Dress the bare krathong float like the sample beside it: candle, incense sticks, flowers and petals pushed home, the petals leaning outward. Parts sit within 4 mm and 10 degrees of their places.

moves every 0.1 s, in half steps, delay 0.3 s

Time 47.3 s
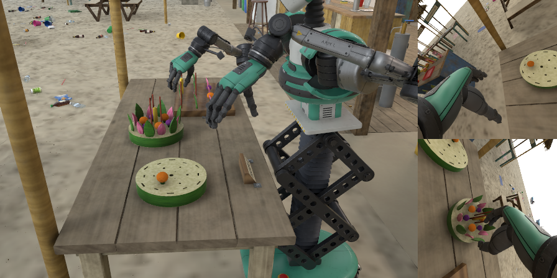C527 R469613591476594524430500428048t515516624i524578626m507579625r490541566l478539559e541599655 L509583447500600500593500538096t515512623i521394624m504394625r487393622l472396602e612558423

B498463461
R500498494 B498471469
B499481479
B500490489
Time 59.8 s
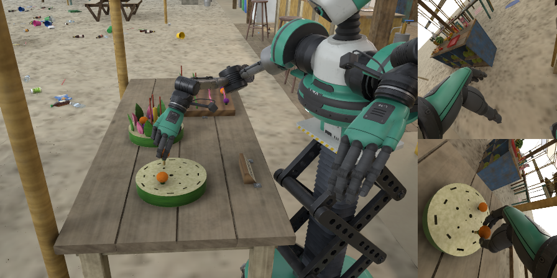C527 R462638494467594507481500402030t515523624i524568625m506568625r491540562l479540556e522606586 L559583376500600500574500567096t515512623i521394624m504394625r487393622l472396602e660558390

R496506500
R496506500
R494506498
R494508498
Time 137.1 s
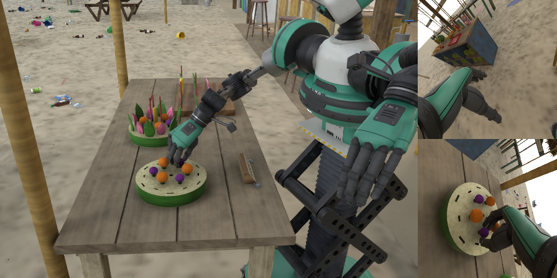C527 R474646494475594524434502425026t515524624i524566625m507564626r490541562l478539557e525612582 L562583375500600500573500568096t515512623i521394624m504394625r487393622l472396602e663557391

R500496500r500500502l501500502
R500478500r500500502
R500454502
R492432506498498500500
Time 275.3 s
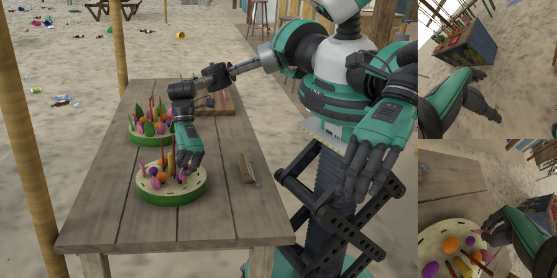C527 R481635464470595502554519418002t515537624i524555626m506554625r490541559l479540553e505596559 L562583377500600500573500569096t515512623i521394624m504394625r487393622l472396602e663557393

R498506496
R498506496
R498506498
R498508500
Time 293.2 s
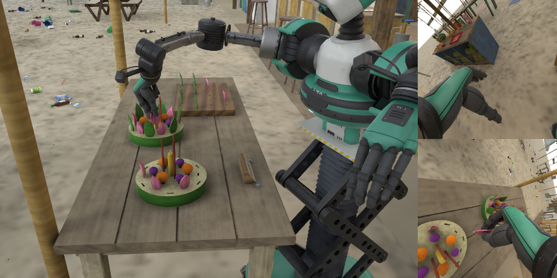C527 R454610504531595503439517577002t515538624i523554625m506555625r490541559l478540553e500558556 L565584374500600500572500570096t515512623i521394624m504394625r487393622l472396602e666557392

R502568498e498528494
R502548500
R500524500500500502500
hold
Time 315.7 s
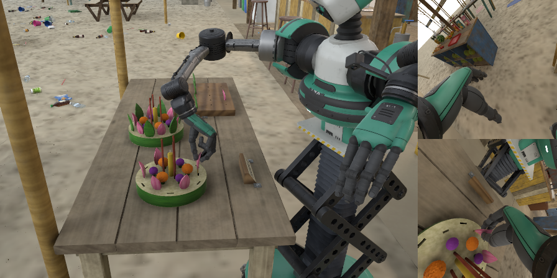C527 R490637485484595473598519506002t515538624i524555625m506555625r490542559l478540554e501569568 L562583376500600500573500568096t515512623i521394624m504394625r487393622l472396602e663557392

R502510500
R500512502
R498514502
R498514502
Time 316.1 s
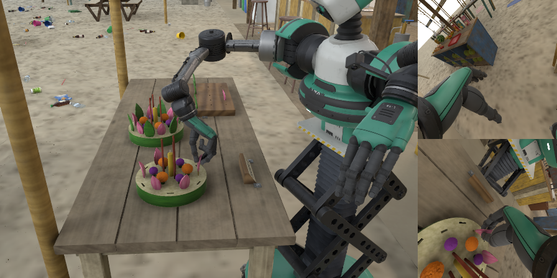C527 R490638484484595473598519506002t515538624i524555625m506555625r490542559l478540554e501569567 L562583375500600500573500568096t515512623i521394624m504394625r487393622l472396602e663557392

R500514500
R500512500
R500508500
hold
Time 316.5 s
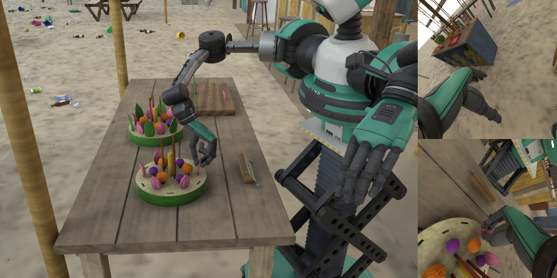C527 R490641484484595473598518506002t515538624i524555625m506555626r490542559l478540554e501571567 L562583376500600500573500568096t515512623i521394624m504394625r487393622l472396602e663557392

hold
hold
hold
R500500500t500503499i499499499m500499499
R500498500t500499500i500501500m500500501
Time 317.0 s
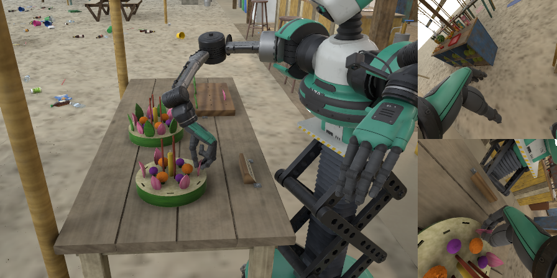C527 R490643484484595473598519506002t515538624i524555625m506555625r490542559l478540554e501571567 L562583376500600500573500568096t515512623i521394624m504394625r487393622l472396602e663557392

Rm500501500
Rt500498500i500502500m500502500
R500498500t500498500i500502500m500503499
Rt500497500i500503500m500503500
Rt500495500i500506500m500506500r500500502l500500502
Rr500500503
R502488500t500497500r499500503l500500503
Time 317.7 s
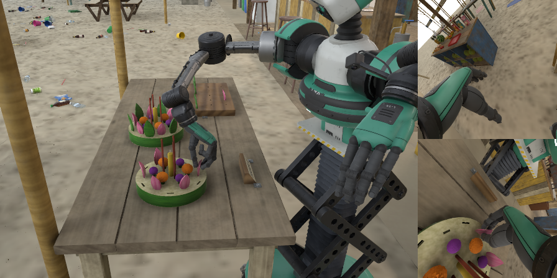C527 R490643484484595473598519506007t515536624i524557625m506557625r490542559l478540554e501571567 L562583376500600500573500568096t515512623i521394624m504394625r487393622l472396602e663557392

R506468502
R512446510500496498500r500500502l500500502e503474514
R513432522500492494500r500500502e505470520
R511438540502484490500
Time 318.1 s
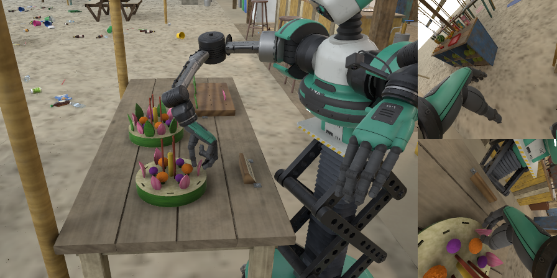C527 R490642484484595473598519506017t515531624i524563625m506563625r490542562l478540556e501571567 L562584376500600500573500568096t515512623i521394624m504394625r487393622l472396602e663557392

R504458560505478484500r500499501l501499501
R497478570505472482500r500499501
R493496574505470480500
R494504568507472482500t500498500i500502500m500502500r500499501l500499501
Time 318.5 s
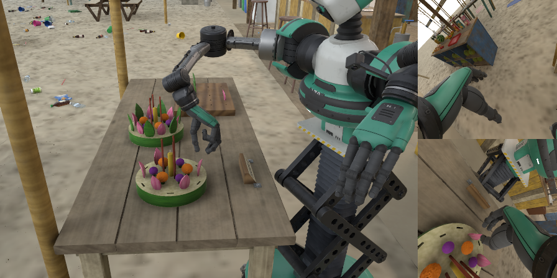C527 R493629489489596473598515512018t515531624i524563625m506563625r490542564l478540558e502566571 L562584376500600500573500568096t515512623i521394624m504394625r487393622l472396602e663557392

R494508560507476484500e504500508
R494508542506484488500i500501500r500500501
R497504520504492494500
hold
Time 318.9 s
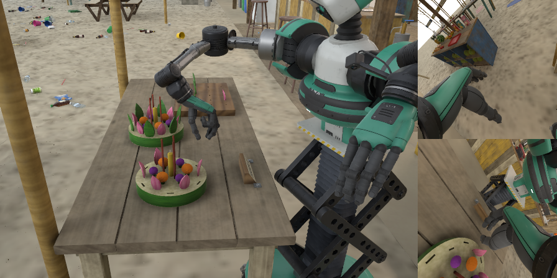C527 R493627504507597475595502532018t515530624i524564625m506564625r490540565l479539559e504567576 L562583376500600500573500568096t515512623i521394624m504394625r487393622l472396602e663557392

hold
hold
B500497497
B500491490
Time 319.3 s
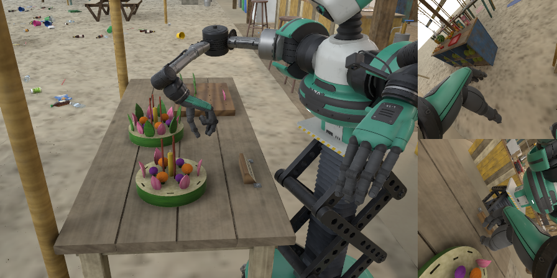C527 R492628509514597478592496539021t515529624i524565625m506565625r490540566l478539560e504567576 L562584376500600500573500568096t515512623i521394624m504394625r487393622l472396602e663557392

B499481480
R498500506498500500500 B498471469
B498462460
B497455452
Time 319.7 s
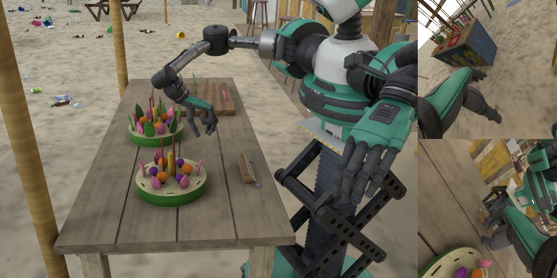C527 R492628511513597478592496538021t515529624i524565625m506565625r490540566l478539560e504567579 L560584377500600500574500567096t515512623i521394624m504394625r487393622l472396602e661557392

B496450446
R500500502 B495445441
B495442438
B495441436
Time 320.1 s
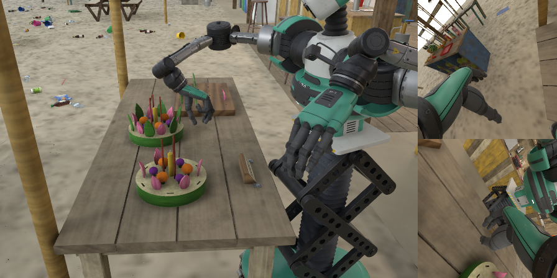C527 R489628539511597476596496528021t515529624i524565625m506565625r490540566l478539560e509567604 L541584397500600500581500559096t515512623i521394624m504394625r487393622l472396602e643557401

B495441436
B495442437
B496446441
B497452447
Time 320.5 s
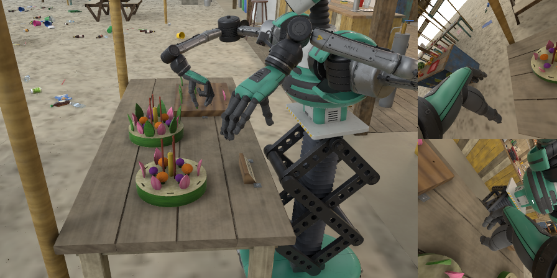C527 R490628582506597475599496510021t515529624i524565625m506565625r490540566l478539560e522567643 L517584434500600500590500543096t515512623i521394624m504394625r487393622l472396602e618557419

B497458454
B498465462
B499473472
B499483482
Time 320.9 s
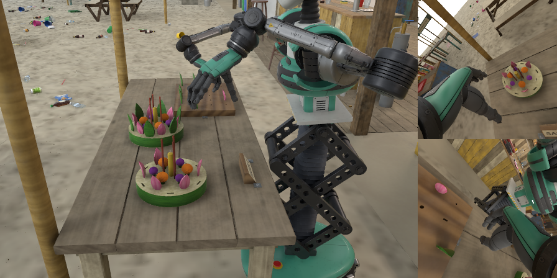C527 R499628624502596474600496492021t515529624i524565625m506565625r490540566l478539560e541567677 L499583473500600499596500527096t515512623i521394624m504394625r487393622l472396602e596557440

B499492492
hold
hold
hold
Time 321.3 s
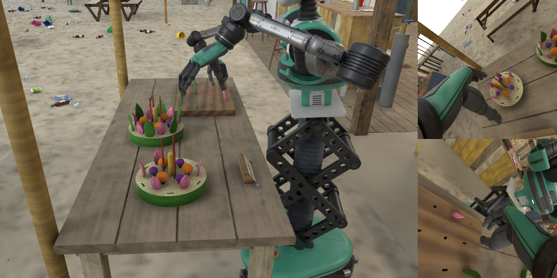C527 R507628644499596473599496484021t515529624i524565625m506565625r490540566l478539560e553567693 L493583494500600499598500518096t515512623i521394624m504394625r487393622l472396602e587557452

hold
hold
hold
hold
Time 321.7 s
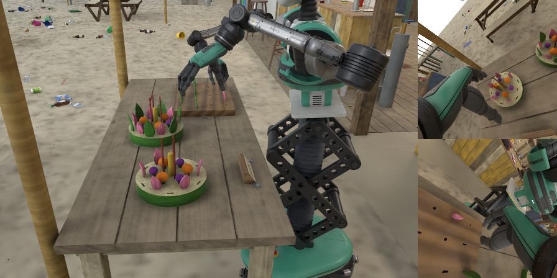C527 R507628643499597474599496483021t515529624i524565625m506565626r490540566l478539560e554567693 L493584493500600500598500518096t515512623i521394624m504394625r487393622l472396602e587557452

hold
R509504524498490494500
R520510553499478486500
R526520563499474482500
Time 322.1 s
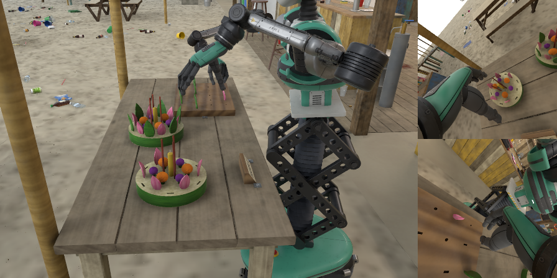C527 R507628644499597474599496483021t515529624i524565625m506565626r490540566l478539560e554567694 L493583494500600500598500518096t515512623i521394624m504394625r487393622l472396602e587557452

R526528557499474482500
R519534539500482488500
R509536516e494508496
R504522504502496498500
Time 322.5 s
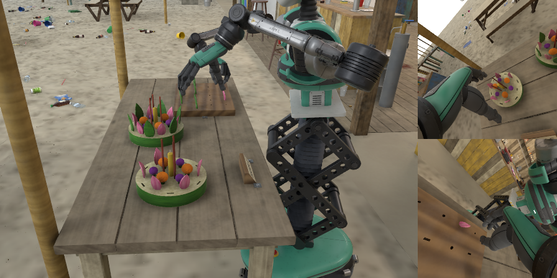C527 R511630652510596473599488496021t515529624i524565625m506565626r490540566l478539560e554569694 L493583494500600500598500518096t515512623i521394624m504394625r487393622l472396602e587557452

hold
R500500500
R500500500
hold
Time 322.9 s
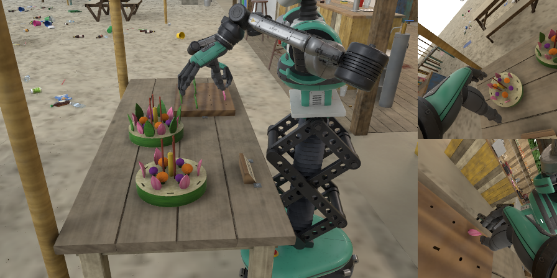C527 R514636658518595475598483504021t515529624i524565625m506565626r490540566l478539560e554571693 L493583493500600500598500518096t515512623i521394624m504394625r487393622l472396602e587557452

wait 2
R498510498498502502500
R498520496
R502528498
R506532500t500503500i500498500m500497500
R506530500t501504499i500499500m500498499
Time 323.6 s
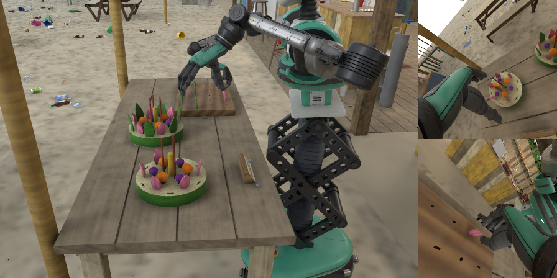C527 R514637657517595474598483504021t515529624i524565625m506565626r490540566l478539560e553571693 L493583493500600500598500518096t515512623i521394624m504394625r487393622l472396602e587557452

R506524498t501507499i499498500m500497499r500500497l501501498
R504512498t500501500i499500500m500499500r500500499l501500500
R502504500t500503500i500498500m500498500r500500499l500500499
Rt500498500m500499500r500500502l500500501
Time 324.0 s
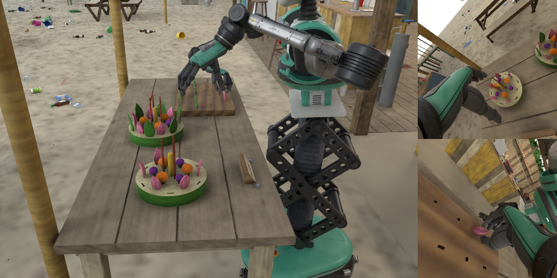C527 R515644657517595474599483504018t515531624i524563625m506563625r490540566l478539560e553574693 L493583493500600500598500518096t515512623i521394624m504394625r487393622l472396602e587557452

Rt500502500r500500501
Rt500500501i500498500m500499500
Rt500503500i500495500m500496500
Rt500504500
Rt500505500i500495500m500496500
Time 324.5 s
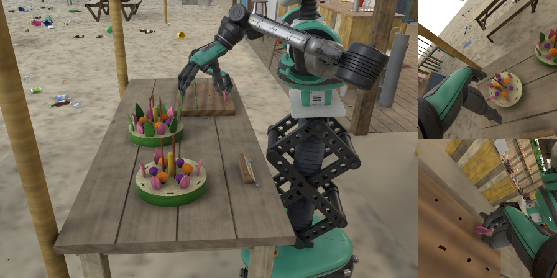C527 R515646657517595474599483504012t515534624i524561625m506561625r490540566l479539560e553574693 L493583493500600500598500518096t515512623i521394624m504394625r487393622l472396602e587557452

Rt500499500i500499500m500496500
Rt500501499i500499499m501500500
Rt500506498i499497499m500499499r500500499l500500499
Rt500508498r500500497l501500497
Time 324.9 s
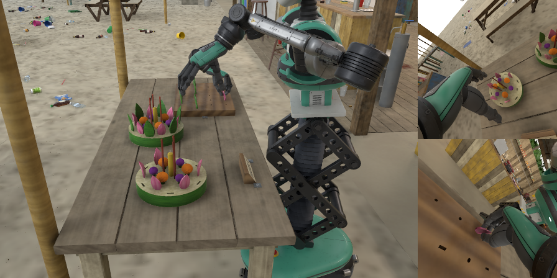C527 R515645657517595474599483504006t515536625i524558626m506558625r490540566l479539560e553574693 L493583493500600500598500518096t515512623i521394624m504394625r487393622l472396602e587557452

hold
Rt500505499i499496499m500498499r500500497l501500497
Rr500500497l500500498
Rl500501498
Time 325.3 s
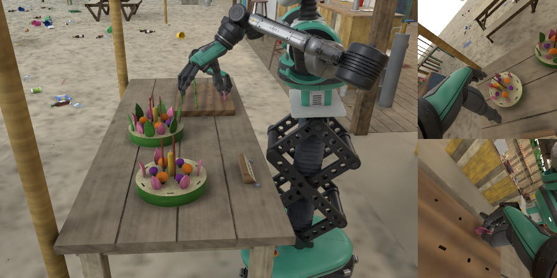C527 R515646657517595474599483504005t515537624i524558626m506558625r490540564l479539558e553574693 L493583493500600500598500518096t515512623i521394624m504394625r487393622l472396602e587557452

R500498500t501505498r500501498
R500488500
R500474500
R500462500500502500500r500501499l500501499
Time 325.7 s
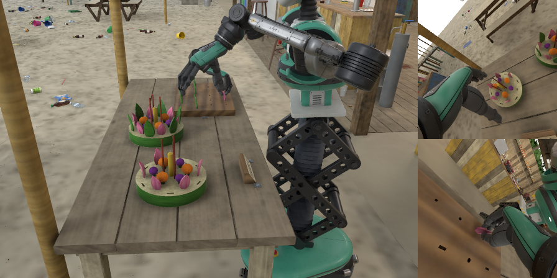C527 R515645657517595474599483504005t515537624i523557626m506558625r490540561l479540555e553574693 L493583493500600500598500518096t515512623i521394624m504394625r487393622l472396602e587557452

R498456500500508500500e510480508
R494456498500518500500e510480508
R492458496500530500500e514484511
R492464496500536500500
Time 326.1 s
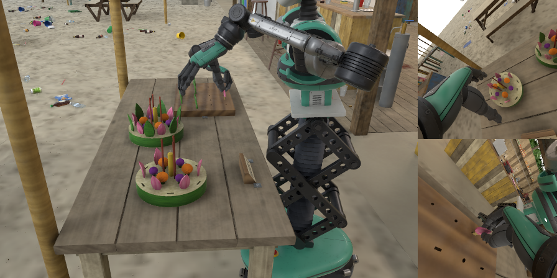C527 R515640657517595474599484503005t515537624i523557626m506557625r490541560l478541554e554573694 L493583493500600500598500518096t515512623i521394624m504394625r487393622l472396602e587557452

R492470498500538500500
R492472496500538500500
R490474496500536500500
R490476496498536500500
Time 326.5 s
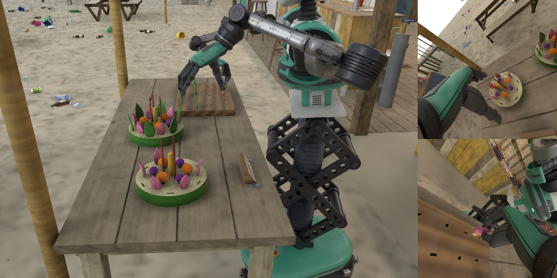C527 R513631656510595471597484481005t515537624i523557626m506557625r490542559l478541554e557569696 L493584493500600500598500518096t515512623i521394624m504394625r487393622l472396602e587557452

R490478496498538500500
R492478496500538500500
R492478494500536500500
R490478494500536500500e526490511
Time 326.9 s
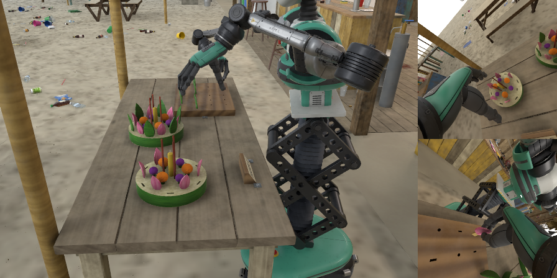C527 R511626655502595469588483455005t515537624i523557626m506557625r490542559l478541554e562568699 L493583493500600500598500518096t515512623i521394624m504394625r487393622l472396602e587557452

R490478494500536500500e528488511
R492478494500538500500
R492480494498534500500
R494488498498522500500
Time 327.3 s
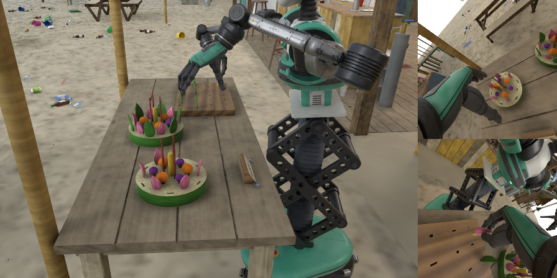C527 R508621654494595470573483433005t515538624i523557626m506557625r490542559l478541554e568567701 L493583493500600500598500518096t515512623i521394624m504394625r487393622l472396602e587557452

R498496500
hold
hold
hold
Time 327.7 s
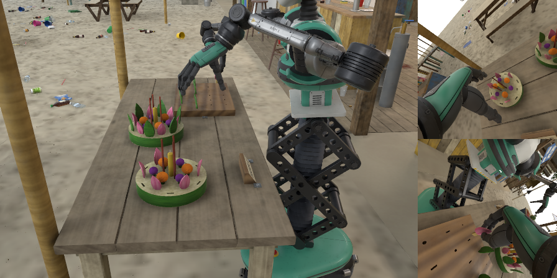C527 R507618653489595471558483420005t515538624i523557626m506557625r490542559l478541554e574566703 L493583494500600500598500518096t515512623i521394624m504394625r487393622l472396602e587557452

hold
R502500502
Rt501504499
hold
R500500500
hold
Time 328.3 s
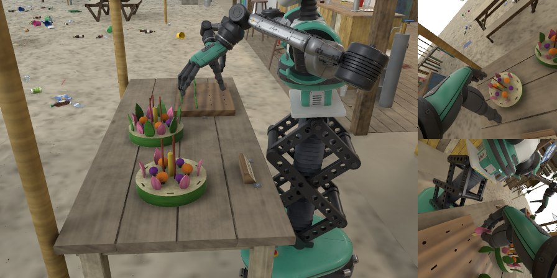C527 R507618654489595471558482420005t515538624i523557626m506557625r490542559l478541554e574566703 L493583493500600500598500518096t515512623i521394624m504394625r487393622l472396602e587557452

hold
B500505505
B500513514
B500522524
R498498490502500500500 B500531533
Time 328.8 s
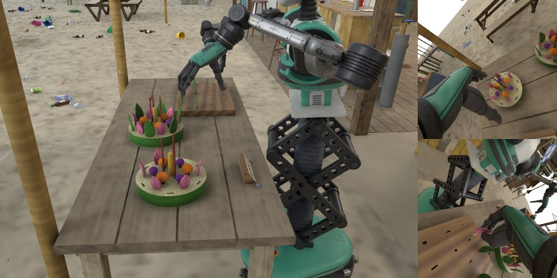C527 R507618654489595471558482420005t515537624i523557626m506557625r490542559l478541554e574566703 L493583493500600500598500518096t515512623i521394624m504394625r487393622l472396602e587557452

B500539541
R500498494 B500546549
B499551555
B498555559
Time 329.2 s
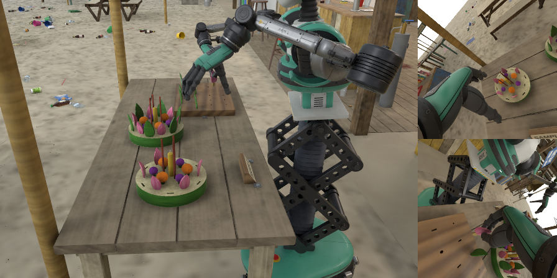C527 R501618640490595470563482424005t515537624i523557626m506557625r490542559l478541554e565566693 L498583480500600499597500524096t515512623i521394624m504394625r487393622l472396602e593557444

B498558562
B498560564
B498559564
B498557561
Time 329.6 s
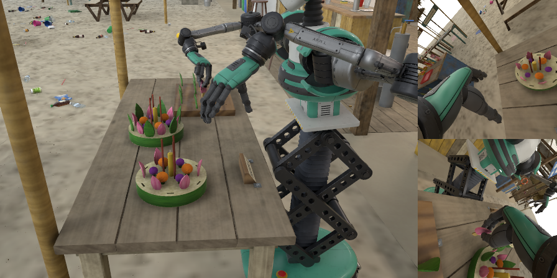C527 R489619603495595469574483435005t515537624i523557626m506557625r490542559l478541554e544566666 L511584444500600500592500539096t515512623i521394624m504394625r487393622l472396602e612557424

B499554558
B499549553
B499543547
B499536539
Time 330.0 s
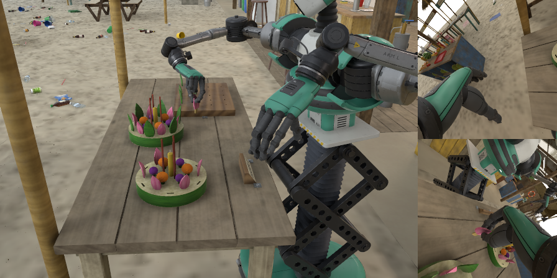C527 R484618557501595469585483450005t515537624i523557626m506557625r490542559l478541554e526566630 L535584404500600500583500555096t515512623i521394624m504394625r487393622l472396602e638557404

B500528530
B500519520
B501510511
hold
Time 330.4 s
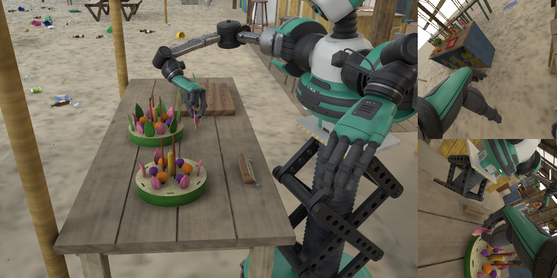C527 R486618522505595470591483462005t515537624i523557626m506557625r490542559l478541554e517566600 L558584378500600500575500567096t515512623i521394624m504394625r487393622l472396602e659557393

hold
hold
hold
hold
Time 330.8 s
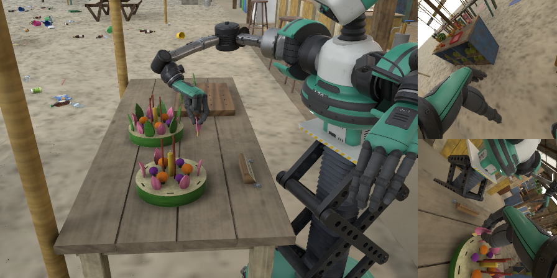C527 R487618512506595470592483466005t515537624i523557626m506557625r490542559l478541554e515566592 L565584372500600500572500570096t515512623i521394624m504394625r487393622l472396602e666557391

R500490496500516500500
R496482496500532500500
R494478498500538500500
R494478498500538500500
